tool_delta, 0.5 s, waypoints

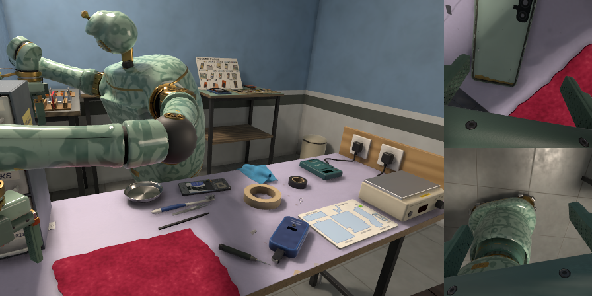R -617 244 890, -1 100 0, -72 -1 69, 110. L -323 339 313, 0 100 0, 42 0 91, 104. Base. Camera 419, 2 34 94, 100 -5 0

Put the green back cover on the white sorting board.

R500500500500500500500 L528468501501500500500 B500500500
